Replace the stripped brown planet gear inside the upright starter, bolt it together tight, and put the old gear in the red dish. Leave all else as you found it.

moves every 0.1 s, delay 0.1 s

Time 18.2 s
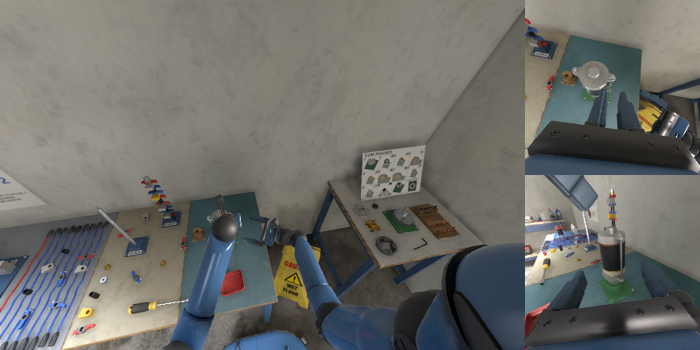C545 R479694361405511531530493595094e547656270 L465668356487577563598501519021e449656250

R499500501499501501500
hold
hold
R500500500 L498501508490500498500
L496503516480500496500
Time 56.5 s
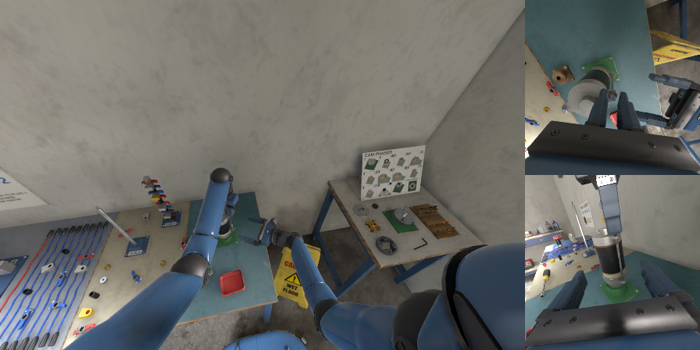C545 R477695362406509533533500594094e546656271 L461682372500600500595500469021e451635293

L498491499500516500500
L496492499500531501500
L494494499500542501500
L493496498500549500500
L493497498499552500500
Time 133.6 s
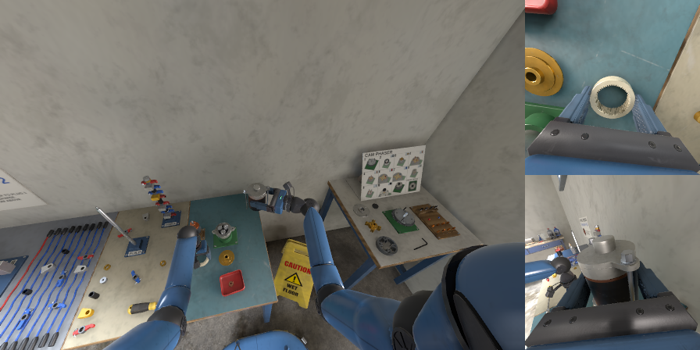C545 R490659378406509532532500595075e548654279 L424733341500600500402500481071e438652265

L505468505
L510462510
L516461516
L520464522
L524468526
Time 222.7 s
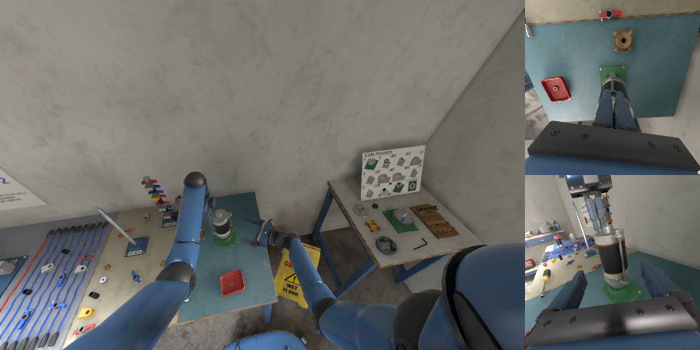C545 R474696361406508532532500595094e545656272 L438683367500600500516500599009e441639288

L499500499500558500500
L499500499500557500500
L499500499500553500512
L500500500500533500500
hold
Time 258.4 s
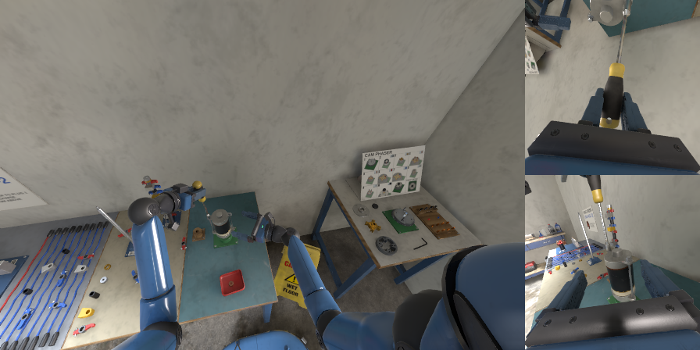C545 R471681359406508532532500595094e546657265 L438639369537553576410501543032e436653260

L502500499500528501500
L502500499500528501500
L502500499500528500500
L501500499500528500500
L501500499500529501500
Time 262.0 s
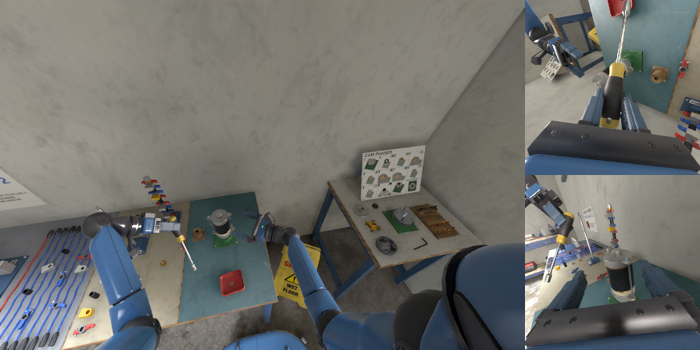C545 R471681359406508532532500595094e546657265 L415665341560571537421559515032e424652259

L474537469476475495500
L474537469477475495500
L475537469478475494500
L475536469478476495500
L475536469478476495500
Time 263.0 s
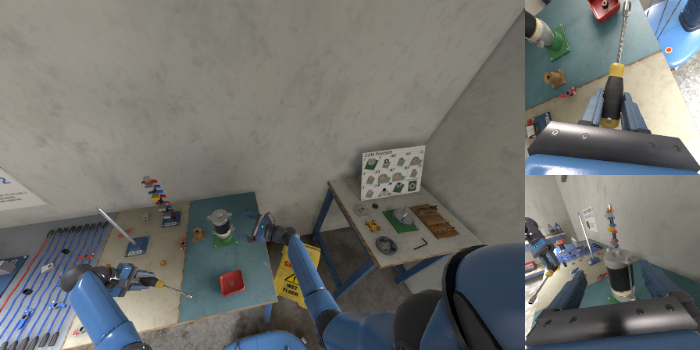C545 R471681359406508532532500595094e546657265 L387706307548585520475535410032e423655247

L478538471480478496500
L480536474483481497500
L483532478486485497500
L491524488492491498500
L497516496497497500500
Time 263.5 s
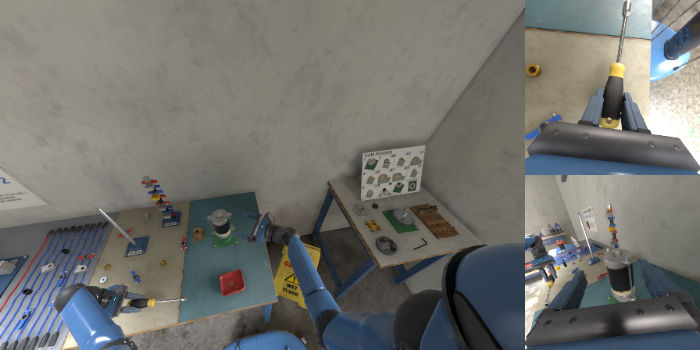C545 R471681359406508532532500595094e546657265 L376727292550586509513502401032e413651249

L500511500
L501507501
L501503500
hold
hold
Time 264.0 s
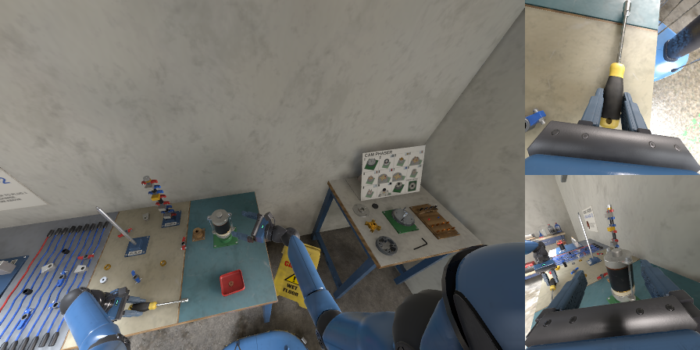C545 R471681359406508532532500595094e546657265 L375733291549587507516500401032e410650251

L500500500500500500520
hold
hold
hold
hold
hold
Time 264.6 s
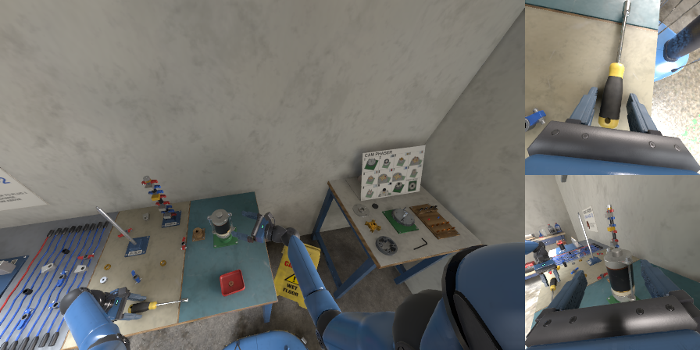C545 R471681359406508532532500595094e546657265 L375733291549587508516500401052e410650251

L500494500
L500484500
L500476500
L501471500
L500471500
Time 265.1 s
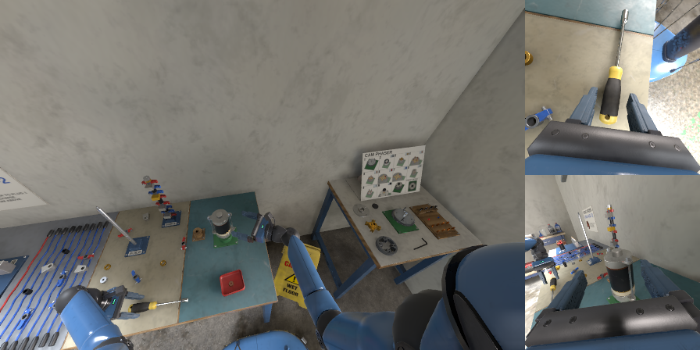C545 R471681359406508532532500595094e546657265 L375727291549587508516500401052e413651249

L500474499
L500482499
L500492500
hold
hold
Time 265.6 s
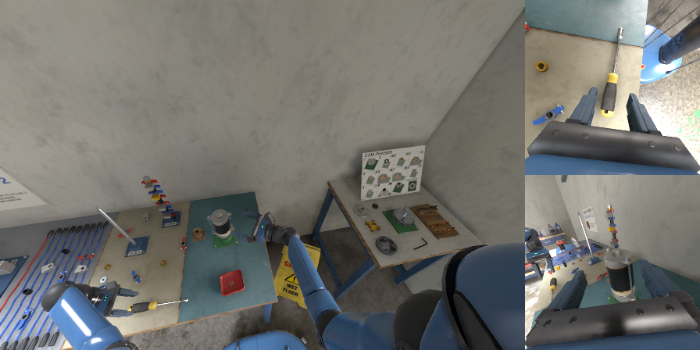C545 R471681359406508532532500595094e546657265 L375716291549587508516500401052e415652248

hold
hold
hold
hold
hold
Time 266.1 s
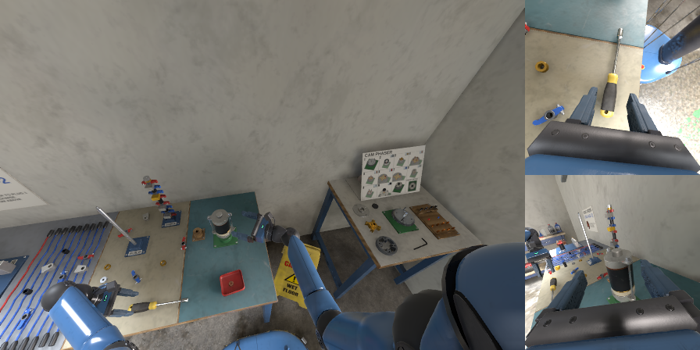C545 R471681359406508532532500595094e546657265 L375716291549587508516500401052e415652248

hold
hold
hold
hold
hold
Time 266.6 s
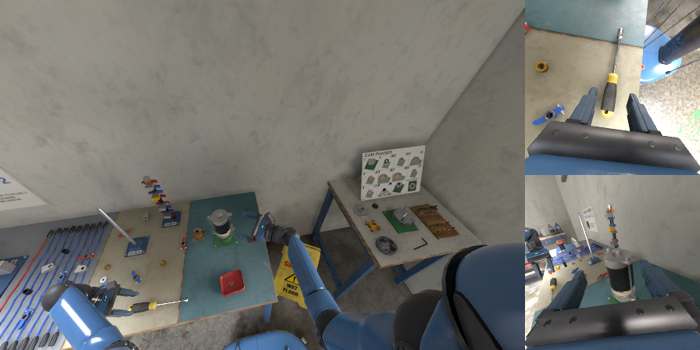C545 R471681359406508532532500595094e546657265 L375716291549587508516500401052e415652248

done
